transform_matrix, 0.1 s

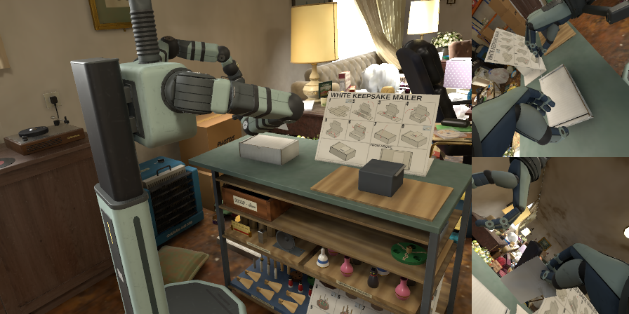R 574 67 938, 72 19 -67, 65 17 74, 0, tips 12 36 104, 16 44 105, 3 44 105, -10 39 101. L 546 226 921, -20 16 -97, -55 80 25, 41, tips 13 -13 104, 18 -66 105, 4 -66 105, -10 -67 102. Base. Camera -369 -1006 1283, 53 77 -35, 80 -59 -9
right matrix: -0.257 0.648 0.717 0.574 0.966 0.169 0.194 0.067 0.004 0.742 -0.670 0.938; gripper: 0.000; thumb: 0.012 0.036 0.104; index: 0.016 0.044 0.105; middle: 0.003 0.044 0.105; ring: -0.010 0.039 0.101
left matrix: -0.808 -0.554 -0.201 0.546 -0.585 0.795 0.159 0.226 0.072 0.246 -0.967 0.921; gripper: 0.041; thumb: 0.013 -0.013 0.104; index: 0.018 -0.066 0.105; middle: 0.004 -0.066 0.105; ring: -0.010 -0.067 0.102
base: 0.000 0.000 0.000

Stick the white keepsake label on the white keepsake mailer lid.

right matrix: -0.257 0.649 0.716 0.575 0.966 0.167 0.196 0.067 0.007 0.743 -0.670 0.938; thumb: 0.012 0.047 0.100; index: 0.017 0.033 0.100; middle: 0.004 0.039 0.102
left matrix: -0.808 -0.554 -0.201 0.546 -0.585 0.795 0.160 0.225 0.071 0.247 -0.966 0.921; thumb: 0.013 -0.013 0.105; ring: -0.010 -0.066 0.102
